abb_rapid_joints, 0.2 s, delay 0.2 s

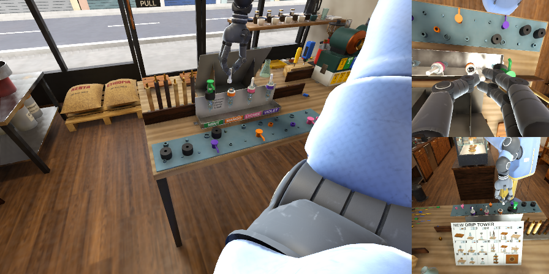R joints -11 128 -2 95 -67 44 41, 612 -706 1056, 1 15 -99, 41 90 14, 0, tips 0 -11 175, 15 13 178, -15 3 175. Torso joints 549. Base. Camera 114 -67 1373, 54 -52 -66, -70 -71 0
MoveAbsJ [-10.6,128.3,-2.1,94.9,-67.5,43.9,40.8], vmax, fine, tool0;
g_MoveTo 0.0;
Set_thumb [0.0,-10.7,175.4];
Set_index [15.2,12.5,178.0];
Set_middle [-15.2,3.2,174.7];
Set_torso [549.3];
Set_base [0.0,0.0,0.0];

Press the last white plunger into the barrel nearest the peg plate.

MoveAbsJ [-12.5,127.0,-3.0,93.2,-66.2,42.1,39.9], vmax, fine, tool0;
Set_thumb [0.0,-0.7,170.6];
Set_index [15.2,0.4,173.0];
Set_middle [-15.2,0.9,173.3];
